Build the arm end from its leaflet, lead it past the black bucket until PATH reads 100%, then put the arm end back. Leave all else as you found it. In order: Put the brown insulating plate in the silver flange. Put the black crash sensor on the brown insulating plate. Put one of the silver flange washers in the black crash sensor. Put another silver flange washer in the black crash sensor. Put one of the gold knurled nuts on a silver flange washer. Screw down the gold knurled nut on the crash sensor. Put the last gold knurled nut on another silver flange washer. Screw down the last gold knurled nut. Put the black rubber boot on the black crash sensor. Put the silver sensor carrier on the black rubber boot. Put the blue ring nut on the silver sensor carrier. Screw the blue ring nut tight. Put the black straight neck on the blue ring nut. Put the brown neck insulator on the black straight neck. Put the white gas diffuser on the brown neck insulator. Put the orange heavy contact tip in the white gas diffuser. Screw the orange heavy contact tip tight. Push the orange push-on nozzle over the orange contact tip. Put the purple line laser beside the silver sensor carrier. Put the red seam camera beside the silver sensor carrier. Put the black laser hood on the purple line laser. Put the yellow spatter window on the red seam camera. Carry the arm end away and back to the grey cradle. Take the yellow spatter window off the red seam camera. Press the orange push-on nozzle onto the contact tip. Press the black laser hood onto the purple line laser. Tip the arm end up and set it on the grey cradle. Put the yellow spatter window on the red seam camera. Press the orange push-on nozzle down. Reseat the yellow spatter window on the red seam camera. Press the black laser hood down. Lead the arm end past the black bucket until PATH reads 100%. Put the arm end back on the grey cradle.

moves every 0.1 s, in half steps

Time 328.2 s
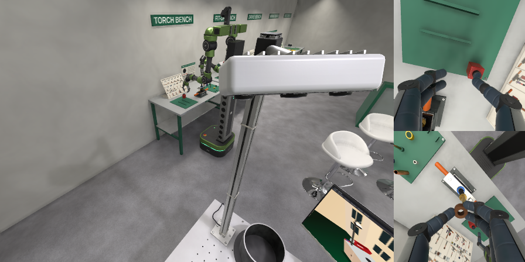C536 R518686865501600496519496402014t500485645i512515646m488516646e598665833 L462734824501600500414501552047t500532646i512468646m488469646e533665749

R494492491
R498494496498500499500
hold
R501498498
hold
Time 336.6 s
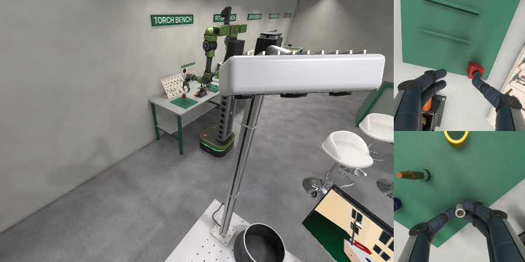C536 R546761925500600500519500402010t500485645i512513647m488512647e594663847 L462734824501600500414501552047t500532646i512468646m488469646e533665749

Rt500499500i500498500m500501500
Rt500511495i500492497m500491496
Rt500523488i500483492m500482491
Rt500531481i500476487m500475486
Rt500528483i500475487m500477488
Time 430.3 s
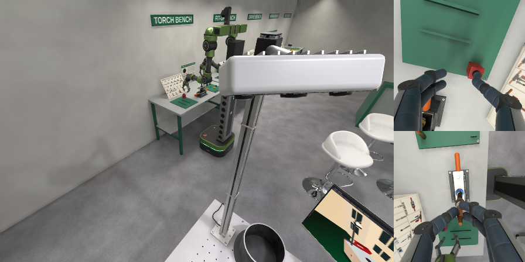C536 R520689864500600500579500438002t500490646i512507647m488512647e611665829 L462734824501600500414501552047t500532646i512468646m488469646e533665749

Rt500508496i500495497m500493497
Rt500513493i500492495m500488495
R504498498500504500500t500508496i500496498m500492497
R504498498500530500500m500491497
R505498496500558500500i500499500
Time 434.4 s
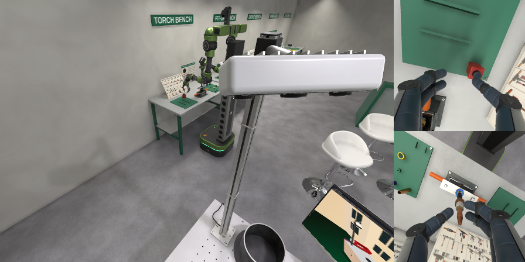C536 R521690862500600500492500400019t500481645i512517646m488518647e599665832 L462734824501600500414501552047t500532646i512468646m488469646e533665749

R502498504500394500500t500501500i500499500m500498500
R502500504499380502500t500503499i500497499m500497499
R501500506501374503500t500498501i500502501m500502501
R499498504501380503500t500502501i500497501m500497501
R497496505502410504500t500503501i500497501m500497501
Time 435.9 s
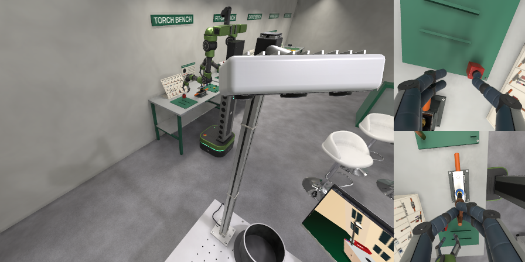C536 R521690864500600500578500437000t500490645i512503644m488510647e612665829 L462734824501600500414501552047t500532646i512468646m488469646e533665749

R505498496500556500500
R503500495500580500500m500492497
R503500495500588500500
R503498495500570500500
hold
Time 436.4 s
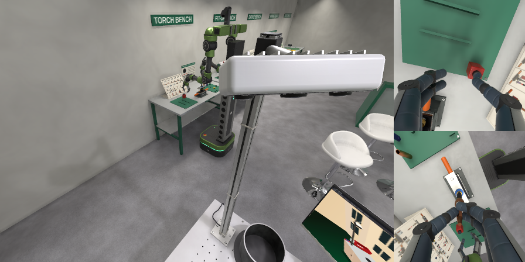C536 R521690863500600500544500410000t500490645i512503644m488509647e608665830 L462734824501600500414501552047t500532646i512468646m488469646e533665749

hold
hold
hold
hold
R502500497500526500500
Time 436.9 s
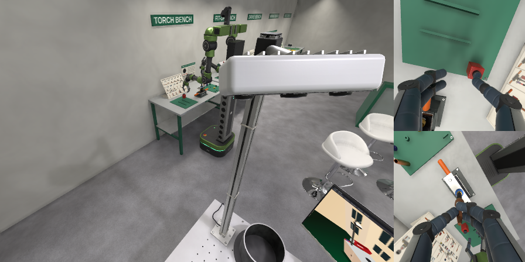C536 R521689863500600500537500407000t500490645i512503644m488509647e607665831 L462734824501600500414501552047t500532646i512468646m488469646e533665749

R502500497500554500500
R503498495502578501500
R502498494502584501500
R501498496503564499500
R502500497501538498500
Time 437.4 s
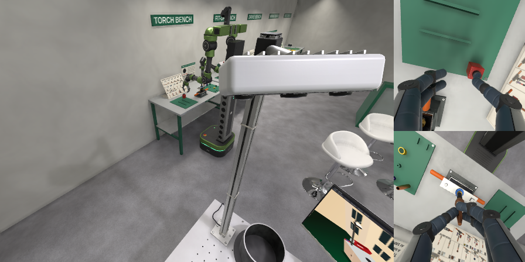C536 R521689862500600500494500400000t500490645i512503644m488510647e601665832 L462735824501600500414501552047t500532646i512468646m488469646e533665749

hold
hold
Rt500507497m500491496
Rt500509496i500498499m500490496
Rt500510495i500497499m500488495
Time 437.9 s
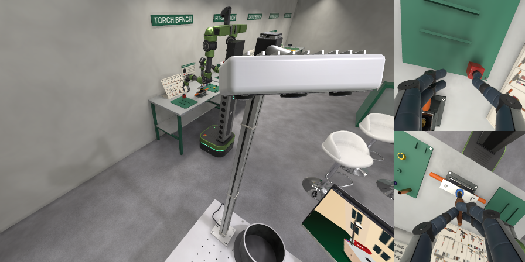C536 R521690862500600500490500401000t500490645i512502644m488510647e599665832 L462734823501600500414501552047t500532646i512468646m488469646e533665749

Rt500512495i500496499m500487495
Rt500509496i500497499m500490496
Rt500503499i500500499m500496499
Rt500499500i500502500m500501500
Rt500497500i500504500m500502500
Rt500496500i500505501m500503500
Rt500496500i500506501m500504500
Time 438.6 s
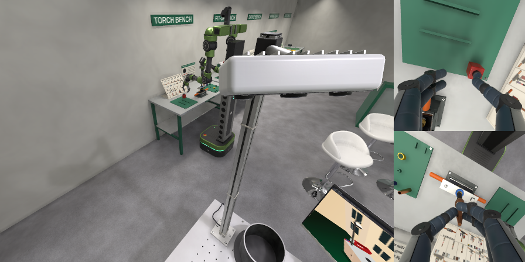C536 R521690862500600500490500401003t500488645i512504644m488512647e599665832 L462734823501600500414501552047t500532646i512468646m488469646e533665749

Rt500493500i500511502m500507499
Rt500495500i500511502
Ri500509501m500504499
Ri500506501m500501500
hold
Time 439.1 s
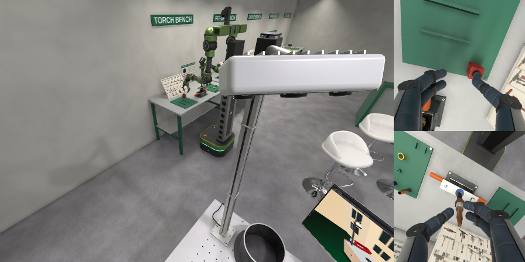C536 R521690862500600500490500401018t500482645i512516646m488518646e599665832 L462734824501600500414501552047t500532646i512468646m488469646e533665749

hold
R501498503499458502500t500501500i500499500m500499500
R499498504499418502500t500505498i500496499m500496498
R501498506499382502500t500501500i500499500m500498500
R501498506501366503500t500499501i500501501m500500501
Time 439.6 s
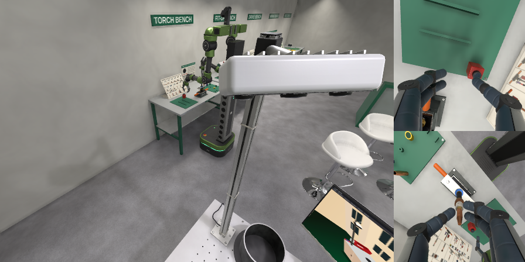C536 R521690863501600499529499404015t500484644i512515646m488516646e604665831 L462734824501600500414501552047t500532646i512468646m488469646e533665749

R499498504501360503500m500501501
R497496505502366504500t500502500i500497500m500497500
R495496504502400504500t500505500i500495500m500494500
R495496504502440504500i500495500
R499498502t500504500i500495500m500495500
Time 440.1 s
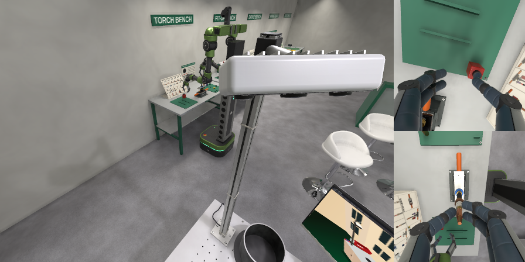C536 R520689863500600500584500445008t500487645i512512647m488512647e611665829 L462734824501600500414501552047t500532646i512468646m488469646e533665749

Rt500505500i500495500m500494500
Rt500505500i500495500m500494500
Rt500505500i500495500m500499499
Rt500501500i500499500m500497499
Rt500512494i500492496m500488495
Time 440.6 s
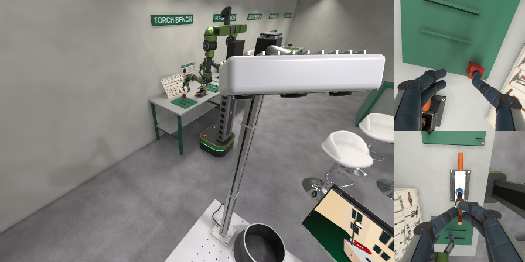C536 R520689864500600500585500447002t500489646i512507647m488511647e612665829 L462734824501600500414501552047t500532646i512468646m488469646e533665749

Rt500523486i500484491m500478490
R503500499500504500500t500531479i500478487m500472485
R504498498500520500500t500528481i500483490m500472484
R504498498500538500500t500527482m500471484
R505498496500554500500i500488493
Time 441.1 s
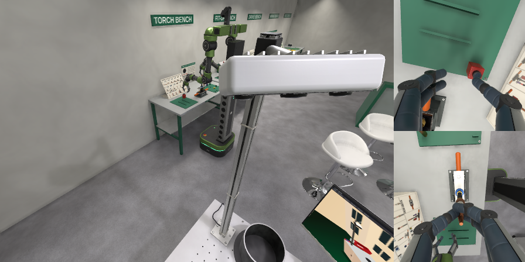C536 R521690863500600499579500439000t500493644i512497641m488510647e612665829 L462734823501600500414501552047t500532646i512468646m488469646e533665749

R505498496502558501500t500527483
R504498498502546501500
hold
R501498498
hold
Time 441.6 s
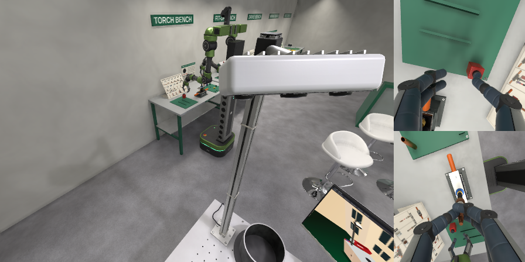C536 R521690863499600500562500422000t500493644i512497641m488510647e610665830 L462734824501600500414501552047t500532646i512468646m488469646e533665749

R502498497500502500500
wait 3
R501498498t500520489i500491495m500477489
Rt500507497i500497498m500492497
Rt500499500i500501500m500501500
Rt500498500i500502500m500502500
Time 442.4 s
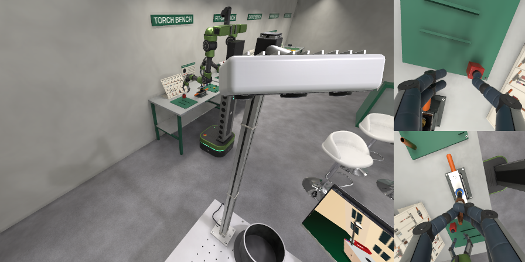C536 R521689863500600499562500422000t500490645i512498642m488511647e610665830 L462734824501600500414501552047t500532646i512468646m488469646e533665749

Rt500498499i500503500m500503500
Rt500497499i500504500m500504500
Rt500491500i500514503m500508499
Rt500489501i500516504m500506499
Rt500493501i500514503
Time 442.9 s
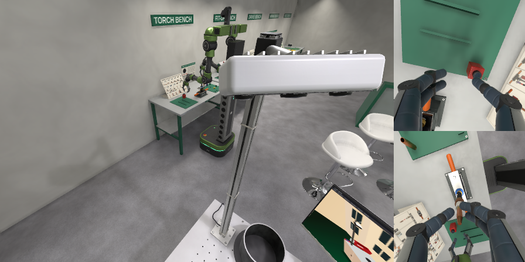C536 R521689863500600500562500422017t500481645i512511645m488518647e610665830 L462734823501600500414501552047t500532646i512468646m488469646e533665749

Rt500498501i500509502m500501500
hold
Ri500503501
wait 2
R503498499500494500500t500502500i500499500m500498500
R503498499501490498500t500507498i500495499m500494499
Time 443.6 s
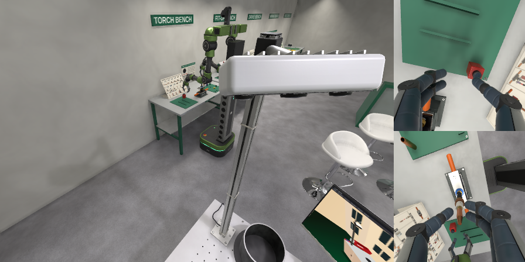C536 R521689863500600500563500422019t500481645i512518646m488518647e610665830 L462734824501600500414501552047t500532646i512468646m488469646e533665749

Rt500505500i500496500m500495500
Rt500504500i500496500m500495500
Rt500502501i500497501m500496500
Rt500504500i500496500m500495500
Rt500504500i500496500m500495500
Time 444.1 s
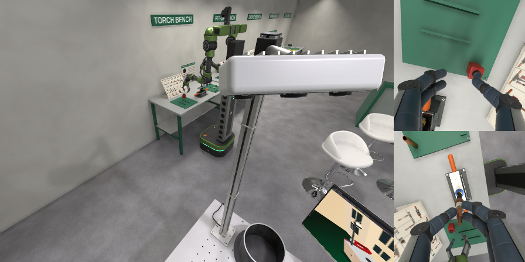C536 R521689863500600500565500424007t500488645i512512646m488511647e610665830 L462734824501600500414501552047t500532646i512468646m488469646e533665749

Rt500504500i500495500m500495500
Rt500499500i500496500m500501500
R503500499500502500500i500495500
R503500499500518500500t500501500i500497500m500497499
R504500498500538500500t500514494i500491496m500487495
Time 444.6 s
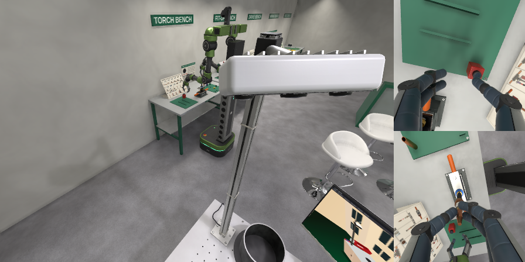C536 R521689863500600500562500422003t500488645i512506646m488511647e610665830 L462734824501600500414501552047t500532646i512468646m488469646e533665749

R502500497502554501500t500525487i500484491m500479490
R502498497502558501500t500522488i500486492
R502498497502546501500t500515493i500495497m500483493
Rt500515493i500496498m500482492
Rt500517491i500494497m500479491
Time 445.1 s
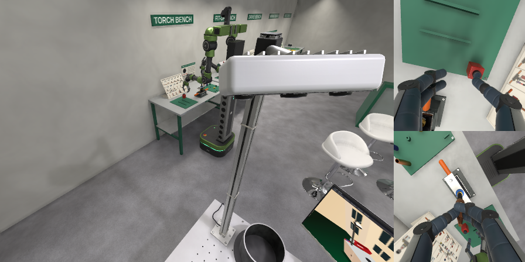C536 R522690863500600500537500407000t500492644i512499643m488511647e607665830 L462734824501600500414501552047t500532646i512468646m488469646e533665749

R499498497500504500500t500520489i500491495m500477489
Rt500523487i500489494m500475487
Rt500525484i500487492m500476487
Rt500526483i500486491m500475486
Ri500485491
Rt500524484i500486492
Rt500516490i500494496m500483491
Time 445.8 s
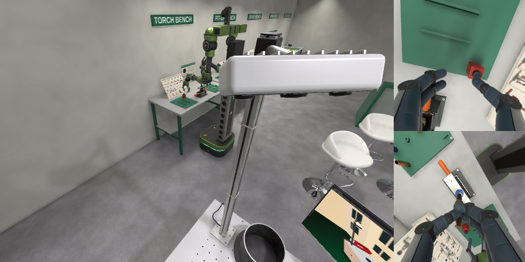C536 R521690863500600500536500407000t500496642i512498642m488508646e606665831 L462734824501600500414501552047t500532646i512468646m488469646e533665749

Rt500499499i500508502m500498497
Rt500486502i500519504m500509500
Rt500484503i500518504m500511501
Rt500484503m500512501
Rm500506501
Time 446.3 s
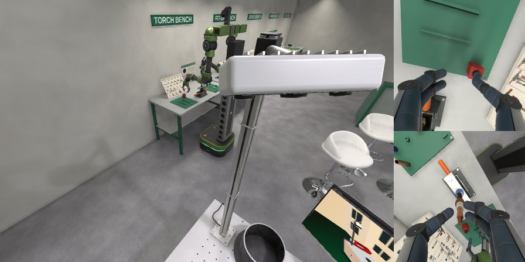C536 R521689863500600500536500407021t500479645i512517646m488518646e606665831 L462734823501600500414501552047t500532646i512468646m488469646e533665749

Rt500498501m500502501
Rt500502500m500499500
Rm500499500
hold
hold
R502500501500464500500t500502499i500499500m500498499
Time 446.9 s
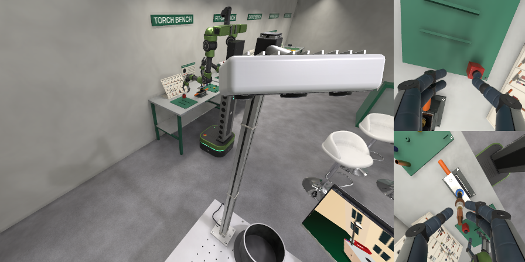C536 R521689863500600500536500407021t500480646i512518646m488519647e606665831 L462734824501600500414501552047t500532646i512468646m488469646e533665749

R502500501500434500500t500507498i500496499m500495498
R502500501499434502500t500505500i500496500m500495500
R502498501499456502500i500496501
Rt500502501i500497501m500497501
Rt500504500i500496500m500496500
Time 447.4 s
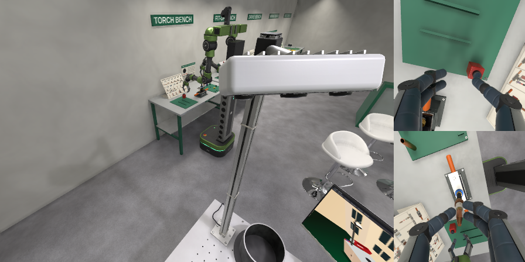C536 R521690863500600500563500422011t500485645i512514647m488514647e610665830 L462734824501600500414500552047t500532646i512468646m488469646e533665749

Rt500504500i500494500m500495500
Rt500504500m500495500
Rt500504500i500495500m500499500
R501500498t500499500i500494499m500500499
R501500498500512500500t500508496i500493497m500492497
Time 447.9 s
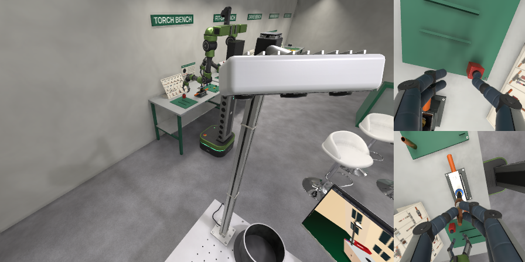C536 R521689863500600500564500423003t500489646i512507647m488512647e610665830 L462734824501600500414501552047t500532646i512468646m488469646e533665749

R502500497500522500500t500517491i500488493m500484493
R502498497500530500500t500523487i500485491m500479491
R502498497500532500500m500480490
R502498497500524500500m500479490
Ri500492496
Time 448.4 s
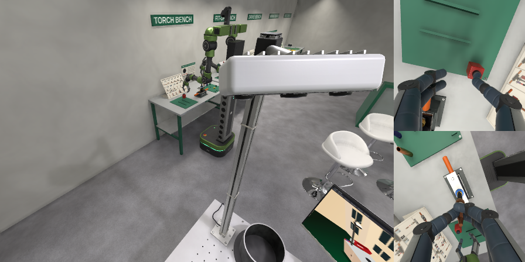C536 R521690863500600499550499414000t500492644i512498642m488511647e608665830 L462734824501600500414501552047t500532646i512468646m488469646e533665749

Rt500519489
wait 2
Rt500515493i500494497m500483493
Rt500505498i500498499m500494498
Rt500499500i500501500m500501500
Rt500498500i500502500m500502500
Rt500497500i500503500m500503500
Rt500497500i500504500m500504500
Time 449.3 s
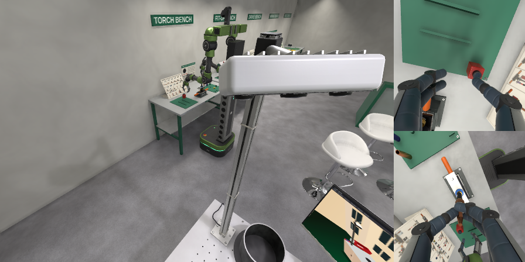C536 R521690863500600499548499412000t500489644i512500643m488513647e608665830 L462734824501600500414501552047t500532646i512468646m488469646e533665749

Rt500486501i500518503m500511500
Rt500486501i500519504m500509500
Rt500491501i500517503
Rt500497500
Ri500505501
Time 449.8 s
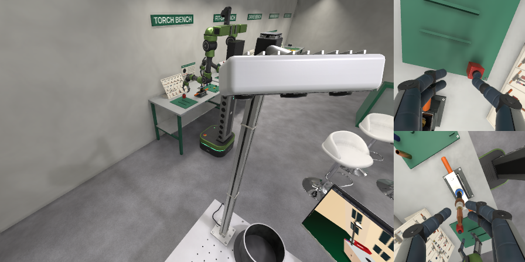C536 R521690863500600499548499412028t500476645i512520646m488523647e608665830 L462734824501600500414501552047t500532646i512468646m488469646e533665749

hold
hold
Ri500501500
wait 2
R501496498
R501480498
R501460498
R503440499
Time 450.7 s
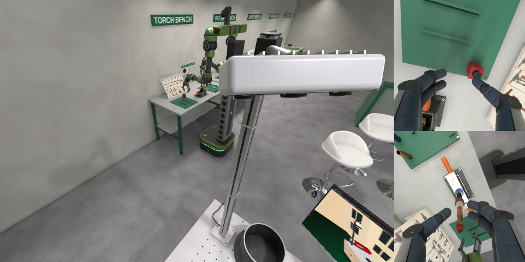C536 R521688863500600499548499412029t500476645i512523647m488523647e607665830 L462734824501600500414501552047t500532646i512468646m488469646e533665749

R503430502
R505432518500502500500
R507446539t500496501i500504500m500504500
R510486570500504500500t500495501i500505500m500505500
R514530595500504500500t500496500
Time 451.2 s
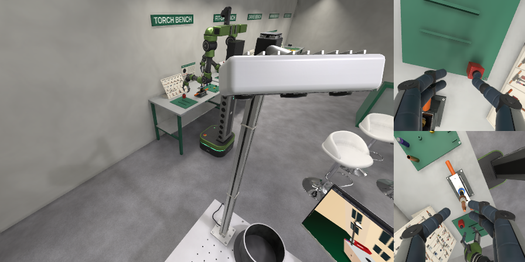C536 R522677868500600499547500412034t500474646i512525647m488525647e601665832 L462734823501600500414501552047t500532646i512468646m488469646e533665749

R517568609500506500500
R519586613502506501500
R517596612503506499500
R518600610502506501500
R517602609502506501500
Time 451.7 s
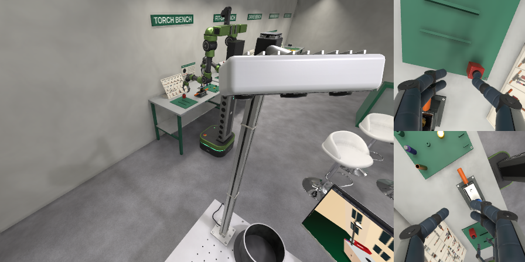C536 R524692889500600499544499410039t500472645i512528647m488528647e602665833 L462734824501600500414500552047t500532646i512468646m488469646e533665749

R517602609502506501500
R516602611502506501500
R517602612503506499500
R517604612502506501500
R517604612502506501500
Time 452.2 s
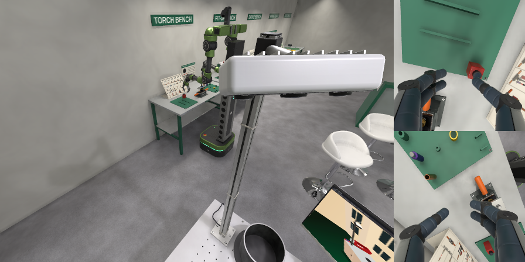C536 R527711910500600499541499409039t500472645i512528647m488528647e598665837 L462734824501600500414500552047t500532646i512468646m488469646e533665749

R517604609502506501500
R517602609503506502500
R516598606504506501500
R515592601503506499500
R512578584
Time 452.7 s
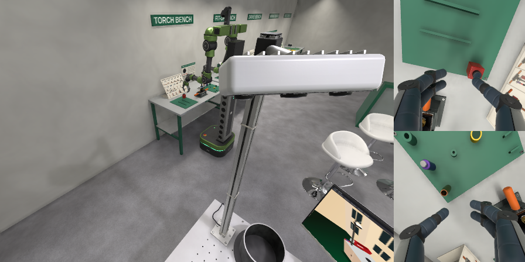C536 R530730931500600499537499407039t500472645i512528647m488528647e591662849 L462734824501600500414501552047t500532646i512468646m488469646e533665749

R509560565
R506540543502502501500
R505526528
R504514515
R502508508
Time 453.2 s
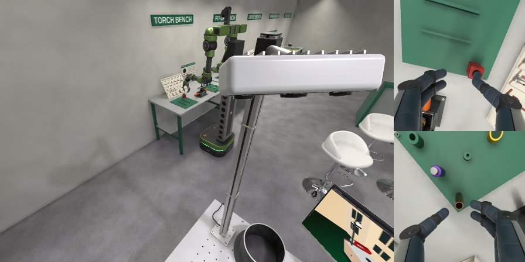C536 R532739940500600499536499407039t500472645i512528647m488528647e587660857 L462734824501600500414501552047t500532646i512468646m488469646e533665749

hold
hold
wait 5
R499496497
hold
hold
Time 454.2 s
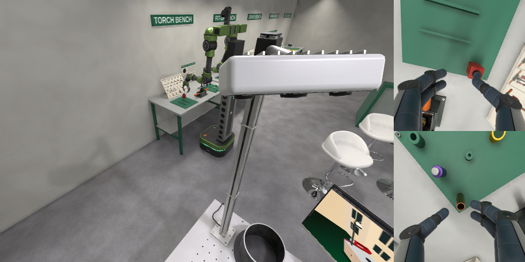C536 R531740941500600500535500407039t500472645i512528647m488528647e587659857 L462734824501600500414501552047t500532646i512468646m488469646e533665749

hold
R499522494
R497544493502500501500
R497562493
R498566496
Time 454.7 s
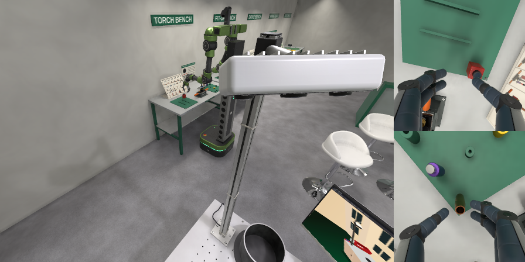C536 R531746940500600500535500406039t500472645i512528647m488528647e585659858 L462734824501600500414500552047t500532646i512468646m488469646e533665749

R499558497
R501548498
R501530498
hold
hold
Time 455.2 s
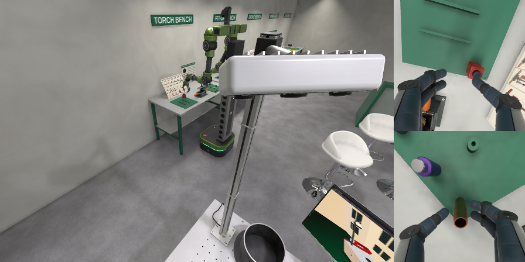C536 R531754940500600500536500407039t500472645i512528647m488528647e583657862 L462734824501600500414501552047t500532646i512468646m488469646e533665749

Rt500504500i500496500m500495500
Rt500512500i500488500m500487500
Ri500488500
Rt500512500i500488500m500488499
Rt500504499i500496499m500495499
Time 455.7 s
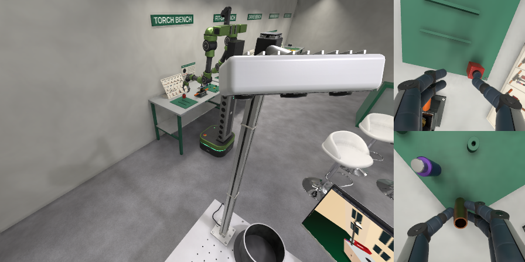C536 R531754940500600500536500407017t500483646i512517647m488516647e583657862 L462734824501600500414501552047t500532646i512468646m488469646e533665749

Rt500513494i500490496m500490496
Rt500524487i500481491m500481491
Rt500527484i500478489m500478489
Rt500524487i500479490m500479490
Rt500518492i500483493m500484493
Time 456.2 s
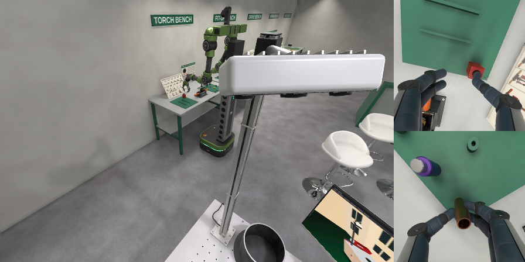C536 R531754940500600500536500407013t500486643i512517646m488515646e583657862 L462734824501600500414501552047t500532646i512468646m488469646e533665749

Rt500517492i500482492
Rm500483492
R501496498
R501488498
R501480498
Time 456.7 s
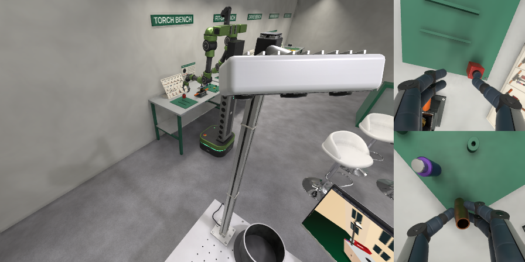C536 R531753940500600500535500407013t500485644i512516646m488515646e583657862 L462734824501600500414501552047t500532646i512468646m488469646e533665749

R501470498
R501468498
R502472497
Rt500521490i500480492m500482492
R499490497t500524487i500478490m500479490
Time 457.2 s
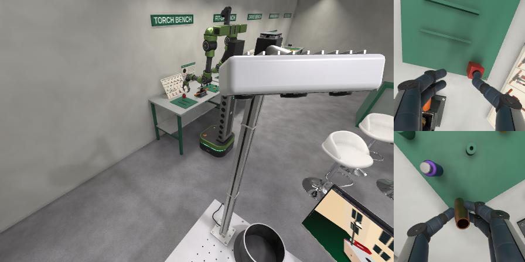C536 R531749940500600500535500407013t500485644i512516646m488515646e584658860 L462734824501600500414501552047t500532646i512468646m488469646e533665749

Rt500527485i500476488m500477489
hold
Rt500526486
R501492496
R497470476
R494444449
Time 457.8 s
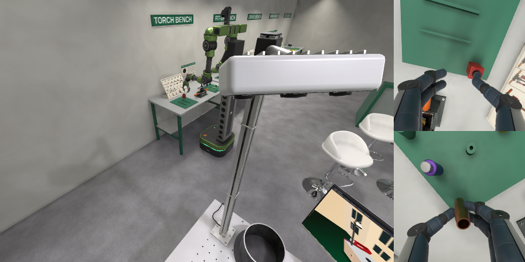C536 R530748940500600500535500407013t500486643i512516646m488515646e585658859 L462734824501600500414501552047t500532646i512468646m488469646e533665749

R489416422498500499500
R486396405
R484384397
R484380394497500498500
R483378391
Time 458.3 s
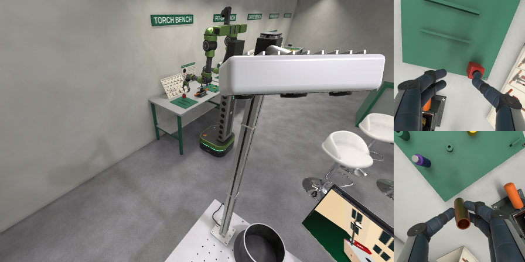C536 R528730924500600500536500407013t500486643i512516646m488515646e593663845 L462734823501600500414501552047t500532646i512468646m488469646e533665749

R482378393
R483378391496500499500
R483378391
R483378391496500499500
R483378391
